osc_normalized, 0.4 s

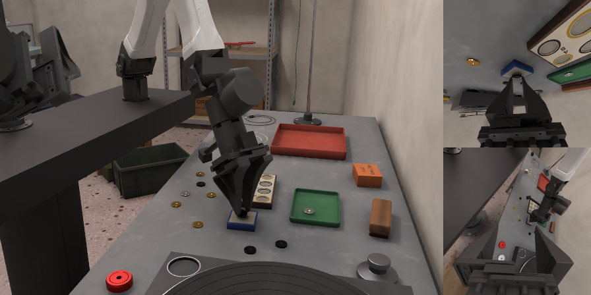R 260 -183 286, 3 78 -63, 83 33 45, 75. L 443 45 32, 47 -34 -81, 57 82 -1, 19. Camera 670 -591 393, -36 87 -34, 92 39 0

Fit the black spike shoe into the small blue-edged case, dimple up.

[0.000, 0.000, 0.000, 0.000, 0.000, 0.000, -1.00, 0.023, -0.006, -0.021, 0.009, 0.010, 0.005, 0.52]
